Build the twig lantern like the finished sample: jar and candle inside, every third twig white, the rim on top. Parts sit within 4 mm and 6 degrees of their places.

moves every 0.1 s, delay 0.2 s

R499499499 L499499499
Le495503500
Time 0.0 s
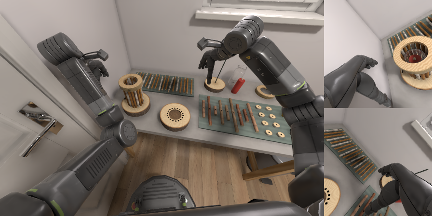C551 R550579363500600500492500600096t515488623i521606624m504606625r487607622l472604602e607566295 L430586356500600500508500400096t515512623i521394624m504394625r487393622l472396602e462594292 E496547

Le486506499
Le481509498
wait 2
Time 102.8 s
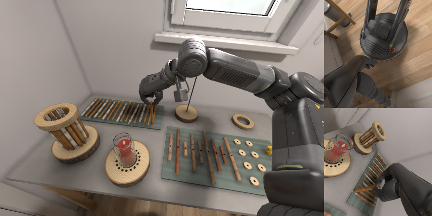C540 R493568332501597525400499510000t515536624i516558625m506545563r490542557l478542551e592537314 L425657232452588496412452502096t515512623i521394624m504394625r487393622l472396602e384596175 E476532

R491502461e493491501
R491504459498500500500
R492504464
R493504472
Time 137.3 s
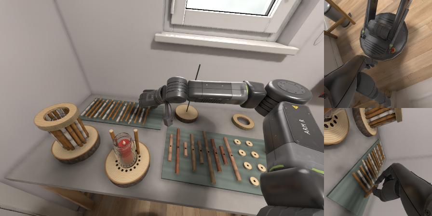C540 R490590355503580559400500505001t515536624i516560626m507544572r490540564l479539558e589544317 L425657232452588496412452502096t515512623i521394624m504394625r487393622l472396602e384596175 E476532

R501492508511500500500
R501493507511500499500
R500495504508500499500
hold
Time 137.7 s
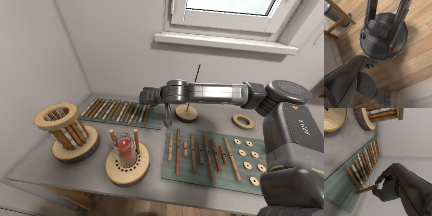C540 R490587359504570571400500505001t515536624i516560626m507544572r490540564l479539558e590545317 L425657232452588496412452502096t515512623i521394624m504394625r487393622l472396602e384596175 E476532

hold
hold
Rt501503499i501495498
R501497500499500500500t501508498i501491497m500500498r500501498l500500499
R499486505492499501500t501511497i502488496m500500497r500500497l501500498
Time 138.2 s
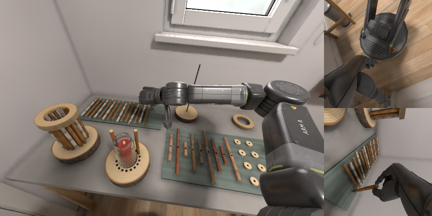C540 R490587360504568573400501505001t515536624i516559626m507544572r490540564l479539558e590545317 L425657232452588496412452502096t515512623i521394624m504394625r487393622l472396602e384596175 E476532

R496473510485498501500t501512496
R489466508481497502500m500500497r500500497l501501498
R482466501479497502500m500500497l500501498e479477505
R475471494479497502500m500500497r500501497l500500498
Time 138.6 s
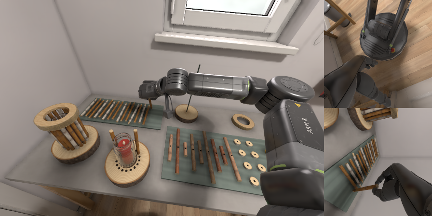C540 R488579362502579561400500503000t515536624i516558625m507544569r490540561l479540555e587539317 L425657232452588496412452502096t515512623i521394624m504394625r487393622l472396602e384596175 E476532

R471475489479497502500m500500497r500501497l500500498
R470480487479497502500
R471483485480497502500m500500497r500501498l500501498
R474487480483497502500
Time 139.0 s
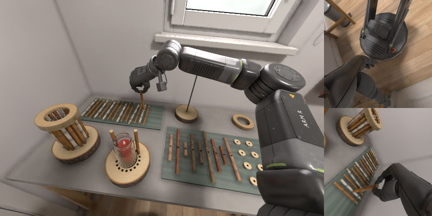C540 R477570358498593535400498499000t515537624i516558625m507544565r490541558l478540553e576534321 L425657232452588496412452502096t515512623i521394624m504394625r487393622l472396602e384596175 E476532

R477491473487497501500e480494503
R481495463m500501499r500501499l500501499
R483496455498499500500
R486498450500498500500
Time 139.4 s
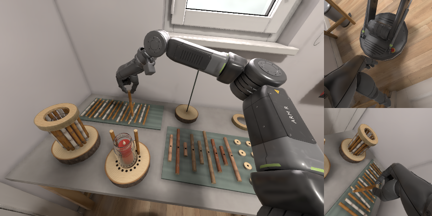C540 R468566349496598518400496496000t515537624i516558625m507544563r490542557l478541552e568533322 L425657232452588496412452502096t515512623i521394624m504394625r487393622l472396602e384596175 E476532

R487499449
R487500450e492487497
R487501450500499500500e490487497
R488500450500498501500e488485496
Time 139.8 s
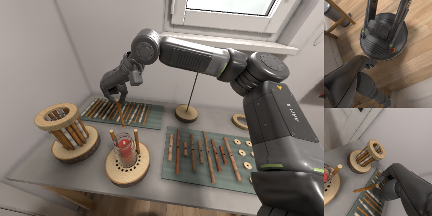C540 R461566327495598517400496494000t515537624i516558625m507545562r490542556l478542551e565528321 L425657232452588496412452502096t515512623i521394624m504394625r487393622l472396602e384596175 E476532

R489501450499498500500
R490498450499498500500
R492500449
R501500450500498501500e490484493
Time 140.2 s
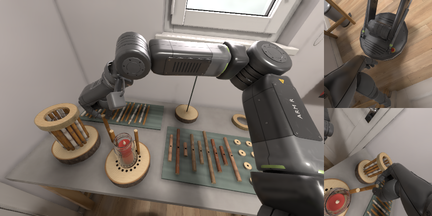C540 R457567308495598517400496492000t515537624i516558625m507545562r490542556l478542551e559522320 L425657232452588496412452502096t515512623i521394624m504394625r487393622l472396602e384596175 E476532

R512500453
R526502459500498500500
R535504468
R535505476499498500500
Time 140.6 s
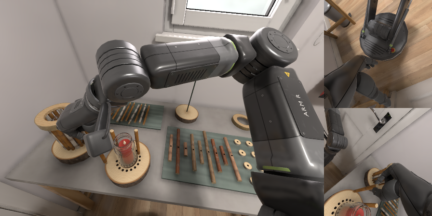C540 R460567289494598517401496490000t515537624i516558625m507545562r490542556l478542551e558516317 L426657232452588496412452502096t515512623i521394624m504394625r487393622l472396602e384596175 E476532

R528504483e521498496
R517502490e513497496
Re505498498
hold
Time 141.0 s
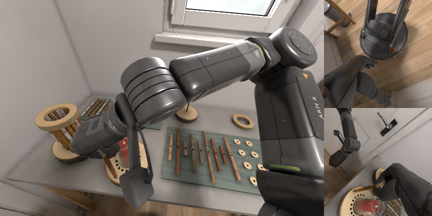C540 R471569281494598517401495488000t515537624i516558625m507545562r490542556l478542551e566516316 L425657232452588496412452502096t515512623i521394624m504394625r487393622l472396602e384596175 E476532

hold
hold
hold
R509499502
R516499505
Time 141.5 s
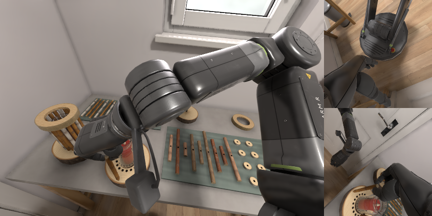C540 R471569281494598516401496488000t515537624i516558625m507545562r490542556l478542551e566516316 L425657232452588496412452502096t515512623i521394624m504394625r487393622l472396602e384596175 E476532

R522499508
R523500510
R521501512500500499500
R517501514
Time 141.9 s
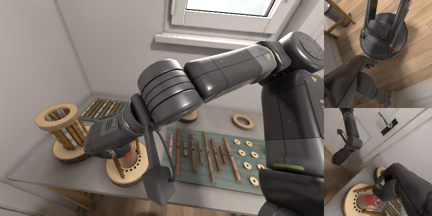C540 R477569284494598516401496488000t515537624i516558625m507545562r490542556l478542551e576520315 L425657232452588496412452502096t515512623i521394624m504394625r487393622l472396602e384596175 E476532

R512501515
R508501515
R501501513t502510497r500501500
R496501510
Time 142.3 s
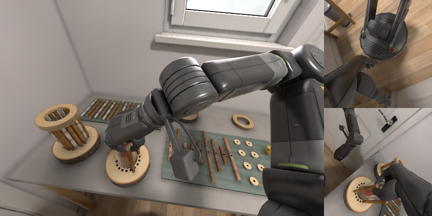C540 R483570289495599516401497488000t515537624i516558625m507545562r490542556l478542551e583524315 L425657232452588496412452502096t515512623i521394624m504394625r487393622l472396602e384596175 E476532

R495500505
hold
R500499500
hold
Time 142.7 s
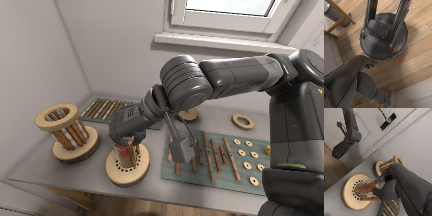C540 R482570293495599516401497488000t516536624i516558625m507545562r490543556l478542551e582525315 L425657232452588496412452502096t515512623i521394624m504394625r487393622l472396602e384596175 E476532

hold
R500500500
R501502500
R501503500
R501503500
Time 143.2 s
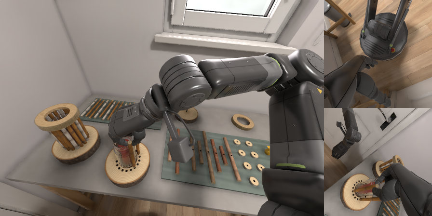C540 R482570293495599516401497488000t516536624i516558625m507545562r490543556l478542551e582525315 L425657232452588496412452502096t515512623i521394624m504394625r487393622l472396602e384596175 E476532

R500503500
R500503499
hold
hold
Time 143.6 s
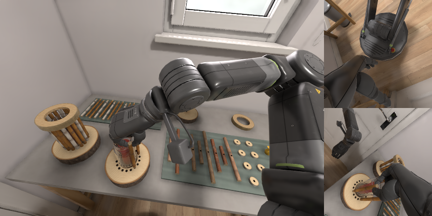C540 R482572293495599516401497488000t516536624i516558625m507545562r490543556l478542551e582526316 L425657232452588496412452502096t515512623i521394624m504394625r487393622l472396602e384596175 E476532

R501499500
hold
hold
hold
R501503500e500499499
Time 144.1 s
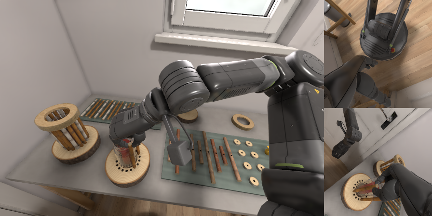C540 R482572293495599516401497488000t516536624i516558625m507545562r490543556l478542551e582526316 L425657232452588496412452502096t515512623i521394624m504394625r487393622l472396602e384596175 E476532

R501505500e501499499
R501505500
R500503500t500508498i501491497
Rt500503499i500497499
R501501499t500499500i500501500
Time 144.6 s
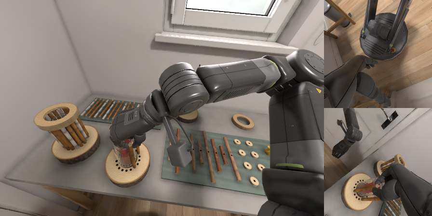C540 R482574293495599516401497488000t516536624i516558625m507545562r490543556l478542551e582525315 L425657232452588496412452502096t515512623i521394624m504394625r487393622l472396602e384596175 E476532

Ri500502500
Rt501498500i500502500
R500499500t501498500i500502500
Rt500498500
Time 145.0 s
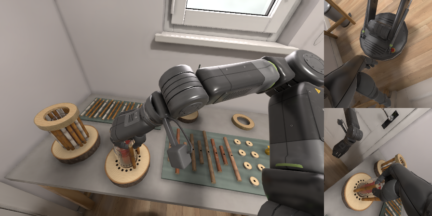C540 R482574292495599516401497488003t515535624i516560625m507545562r490543556l478542551e582526315 L425657232452588496412452502096t515512623i521394624m504394625r487393622l472396602e384596175 E476532

Rt500498500m500499503r500498502l500499502
R501497500t499498500m500499504r500498504l501498503
R501489500m499499508r500498507l501498506
R501481502l500500504
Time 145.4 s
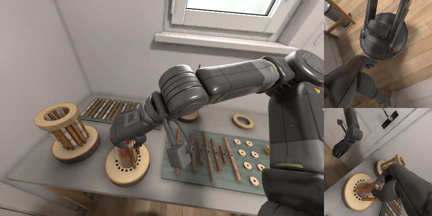C540 R482574292495599516401497488006t516532624i516562625m507544564r490542557l478541552e582526315 L425657232452588496412452502096t515512623i521394624m504394625r487393622l472396602e384596175 E476532

R501480510500501500500m500500504l500500503
R501484521501502500500m500500502r500500502l500500502
R501494538501503499500m500500502r500500502
R501503550502504499500e506509501
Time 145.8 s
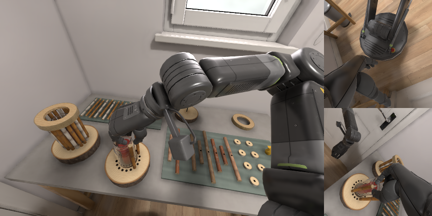C540 R482568295495598517401497489007t515531624i516562626m506544570r490541563l478540557e583525315 L425657232452588496412452502096t515512623i521394624m504394625r487393622l472396602e384596175 E476532

R502514555502504499500m500500502r500500502l501500501
R502522553503504500500m500500502r500499501
R501530550503504500500m500500502
R501533548503505499500l500499501
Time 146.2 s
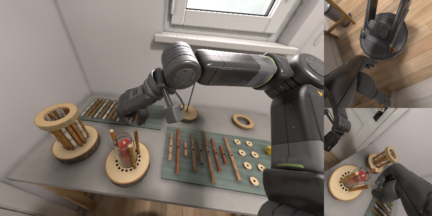C540 R483571314497598519400498494007t515531624i516562626m506543573r490541565l479540558e585530316 L425657232452588496412452502096t515512623i521394624m504394625r487393622l472396602e384596175 E476532

R501535546502505499500e497517506
R501535546502504500500e497515505
R501535546503504500500
R502535546503504499500
